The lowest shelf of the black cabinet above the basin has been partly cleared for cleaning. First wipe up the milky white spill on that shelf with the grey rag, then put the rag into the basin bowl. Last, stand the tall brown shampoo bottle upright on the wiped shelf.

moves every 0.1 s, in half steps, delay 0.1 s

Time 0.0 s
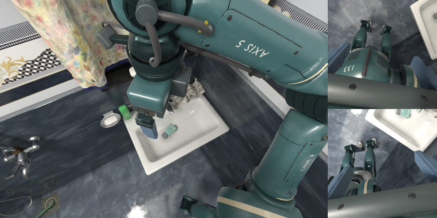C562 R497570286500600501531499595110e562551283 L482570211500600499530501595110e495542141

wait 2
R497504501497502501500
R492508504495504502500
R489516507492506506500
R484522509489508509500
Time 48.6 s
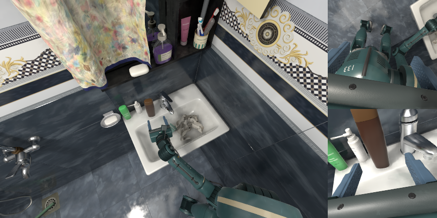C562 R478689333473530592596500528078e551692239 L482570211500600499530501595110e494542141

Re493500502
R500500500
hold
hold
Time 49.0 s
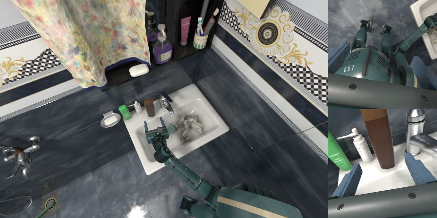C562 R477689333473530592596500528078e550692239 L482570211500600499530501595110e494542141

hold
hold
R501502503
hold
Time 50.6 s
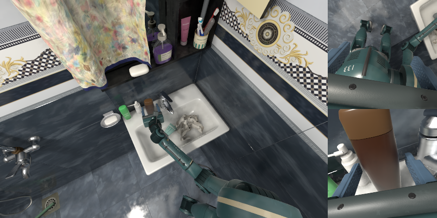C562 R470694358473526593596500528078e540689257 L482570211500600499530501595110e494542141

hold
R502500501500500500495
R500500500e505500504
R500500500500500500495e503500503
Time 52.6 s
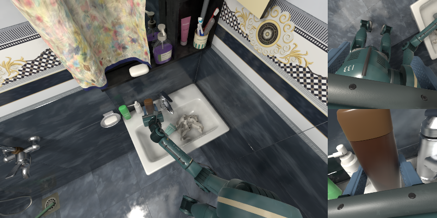C562 R470694358473526593596500528053e540689257 L482570211500600499530501595110e494542141

hold
hold
hold
R502484494
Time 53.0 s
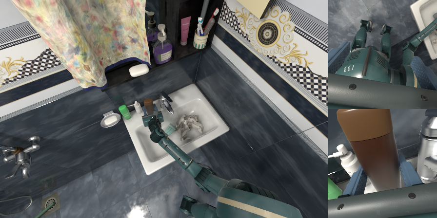C562 R469694358473526593596500528053e540689257 L482570211500600499530501595110e494542141

R505458487
R512430479
R521412469
R528406463e518502498
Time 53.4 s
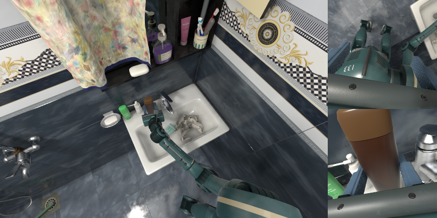C562 R472681354473527593596500528053e542689256 L482570211500600499530501595110e494542141

R530404462e518502504
R534402469502496501500
R536402481502492501500
R540400495502490501500
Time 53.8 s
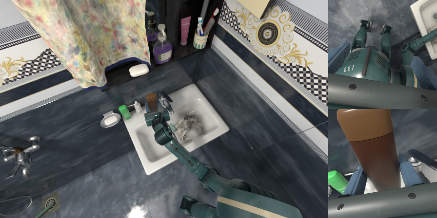C562 R480660347470526592595501531053e546689259 L482570211500600499530501595110e494542141

R542398506500486500500
R546402514500484500500
R548406521502486501500
R552410526502488501500e520464572
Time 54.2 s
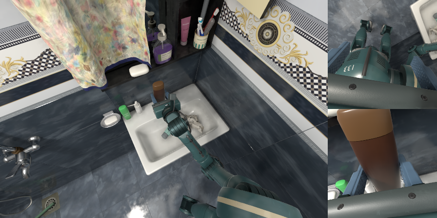C562 R490639349461526588591501541053e549684273 L482570211500600499530501595110e494542141

R557414532500490500500
R562418536500494500500
R565424539502498501500
R567426540
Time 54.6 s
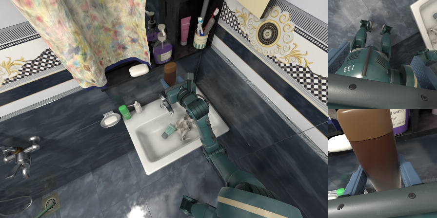C562 R503622357456526586589500545053e552675287 L482570211500600499530501595110e494542141

R569428540
R570428541
R570428541
R560434548
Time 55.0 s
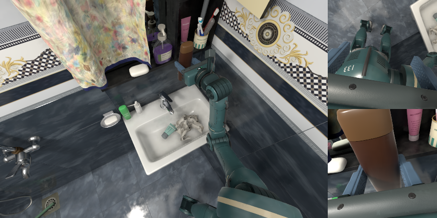C562 R519606366456526586589500545053e555664299 L482570211500600499530501595110e494542141

R541444560
R518460565
R496478562
R487494544
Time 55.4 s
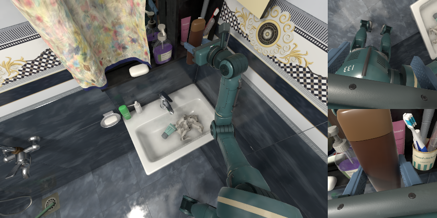C562 R524597379456526586589500545053e557653306 L482570211500600499530501595110e494542141

R491500520
hold
hold
hold
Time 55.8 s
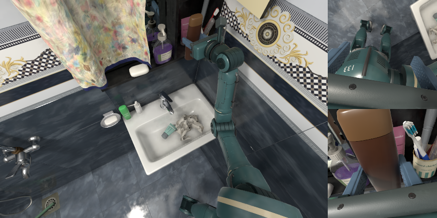C562 R523597382456525586589500545053e557653307 L482570211500600499530501595110e494542141

hold
R493500519500498500500
R486500540
R482498551
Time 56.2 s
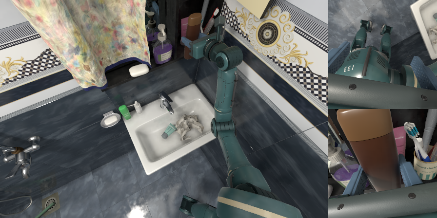C562 R521598386456526586589500546053e557651307 L482570211500600499530501595110e494542141

R482500551500500500500
R482502545
R484506539
R485508533
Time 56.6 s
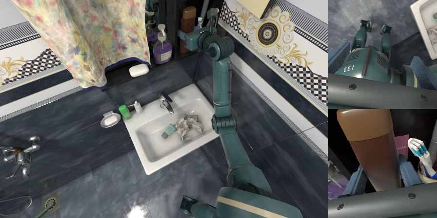C562 R517599397456526586589500546053e557646310 L482570211500600499530501595110e494542141

R486508527
R493506514
hold
hold
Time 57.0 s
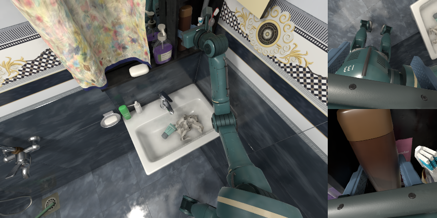C562 R515600400456526586589500546053e557645310 L482570211500600499530501595110e494542141

hold
R500500500
R500504500
R500508500
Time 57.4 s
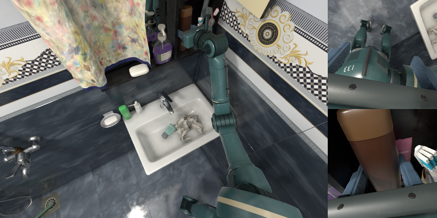C562 R515600400456526586589500546053e556646310 L482570211500600499530501595110e494542141

R500510500
R500510500
R501510498
R501510498
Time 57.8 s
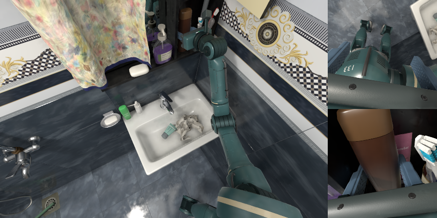C562 R515603400456526586589500546053e556648309 L482570211500600499530501595110e494542141

R498510499
R500510500
R500500500
hold
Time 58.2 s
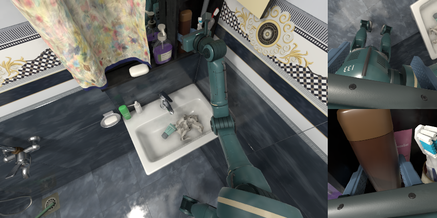C562 R515604400456525586589500546053e556649309 L482570211500600499530501595110e494542141

hold
hold
hold
hold
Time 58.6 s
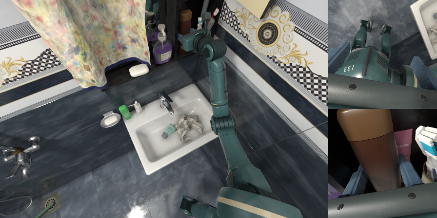C562 R515604400456526586589500546053e556648309 L482570211500600499530501595110e494542141

R500500500500500500510
hold
hold
hold
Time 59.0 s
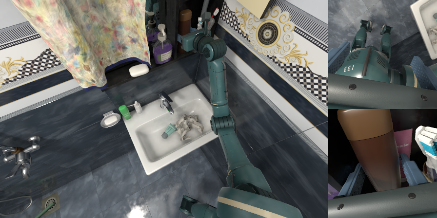C562 R515604400456526586589500546063e556648309 L482570211500600499530501595110e494542141

R501500498
R510500478
R522498455
R530498436500502500500
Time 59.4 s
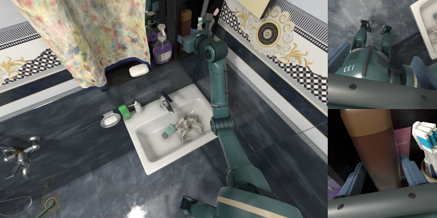C562 R518604396456526586589500546063e556651307 L482570211500600499530501595110e494542141

R534498427498504499500
R536500421498508499500
R537502416500512500500
R533502423500514500500
